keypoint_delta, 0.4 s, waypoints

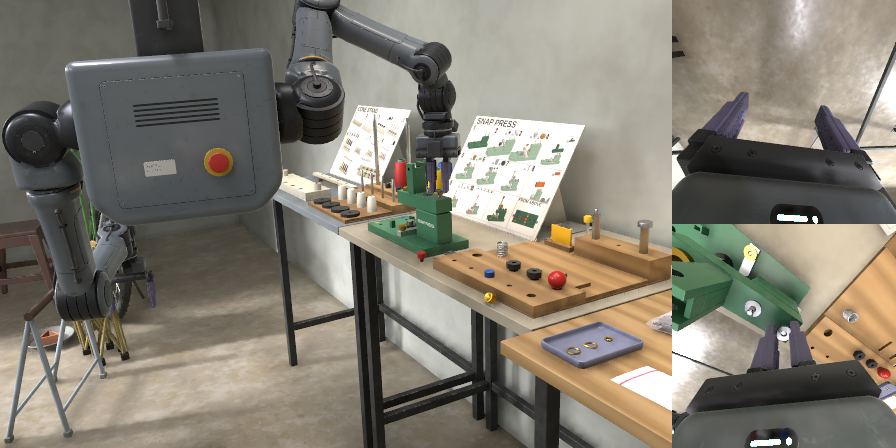R 219 312 1407, 0 100 0, 94 0 -35, 19. L -582 595 1513, 0 100 0, -98 0 -19, 94. Base. Camera 1268, -2 26 96, 100 7 0

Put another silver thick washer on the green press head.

R500511500518499493481499507 L500500500 B500500500
